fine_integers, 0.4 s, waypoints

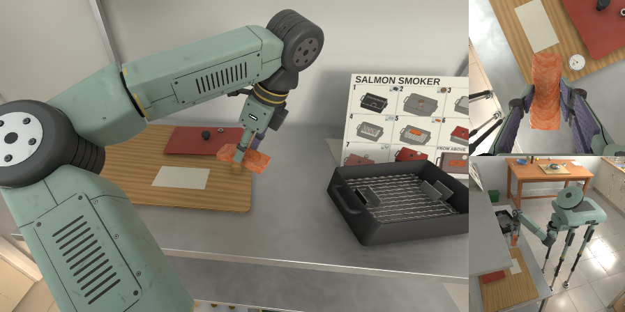R 639 28 166, 13 28 -95, 91 -41 0, 40. Base. Head 6 38. Camera 242 9 458, 78 8 -62, 11 -99 0
63880,2761,16562,-24736,-16078,-3902,4049,0,0,0,1064,6642

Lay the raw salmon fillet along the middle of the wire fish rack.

63907,-1914,16788,-27277,-12179,-4302,3773,-5,13,3,1061,6642
